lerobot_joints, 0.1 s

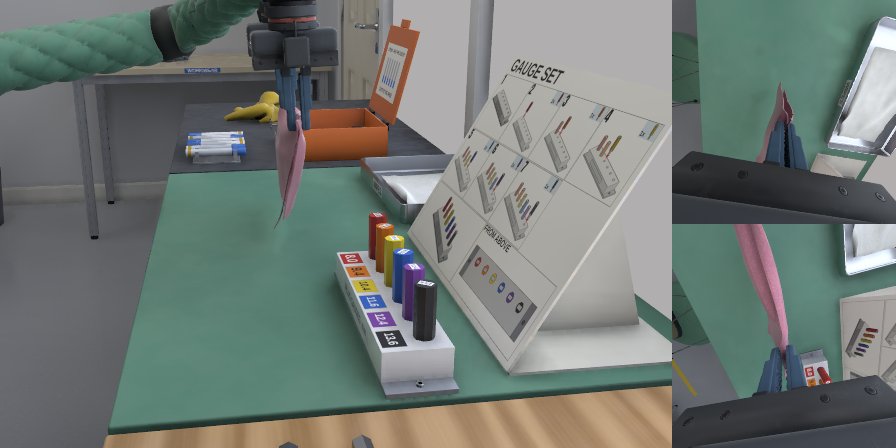R joints 127 28 -117 104 -62 75 -28, 737 -40 183, 4 0 -100, 100 5 4, 8. L joints 96 42 -77 108 97 -104 -21, 728 149 183, 4 0 -100, 100 4 4, 3. Torso joints 463. Base. Camera 691 -1043 362, 9 95 -31, 100 -10 0
{"right_j1.pos": 127.4, "right_j2.pos": 27.8, "right_j3.pos": -117.4, "right_j4.pos": 103.6, "right_j5.pos": -62.2, "right_j6.pos": 74.9, "right_j7.pos": -28.2, "right_grip.pos": 7, "left_j1.pos": 96.2, "left_j2.pos": 42.3, "left_j3.pos": -77.2, "left_j4.pos": 108.1, "left_j5.pos": 97.0, "left_j6.pos": -103.6, "left_j7.pos": -20.6, "left_grip.pos": 3, "t1.pos": 462.7, "forward.pos": 0.0, "left.pos": 0.0, "turn_left.pos": 0.0}

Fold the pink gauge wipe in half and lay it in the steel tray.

{"right_j1.pos": 126.7, "right_j2.pos": 23.7, "right_j3.pos": -116.5, "right_j4.pos": 99.5, "right_j5.pos": -65.2, "right_j6.pos": 73.2, "right_j7.pos": -27.3, "right_grip.pos": 5, "left_j1.pos": 96.6, "left_j2.pos": 44.7, "left_j3.pos": -76.8, "left_j4.pos": 106.5, "left_j5.pos": 92.4, "left_j6.pos": -102.7, "left_j7.pos": -25.1, "left_grip.pos": 0, "t1.pos": 462.4, "forward.pos": 0.0, "left.pos": -0.1, "turn_left.pos": 0.0}
